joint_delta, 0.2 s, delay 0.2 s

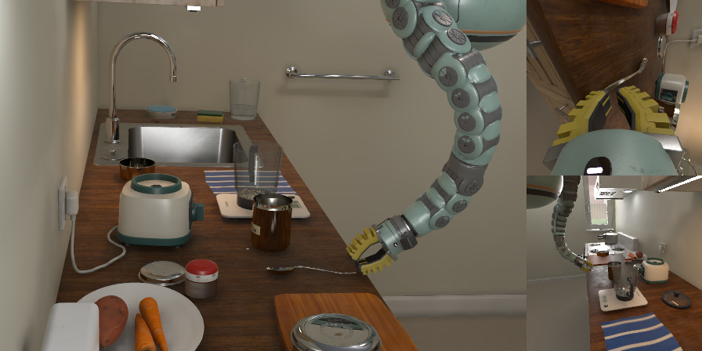R joints 113 -17 9 18 113 -18 -62, 364 9 944, 56 -58 -59, 40 -44 81, 10. Torso joints 898. Camera 1712 709 1563, -78 -55 -29, -59 81 6

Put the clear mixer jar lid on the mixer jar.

R506500510497522496487499
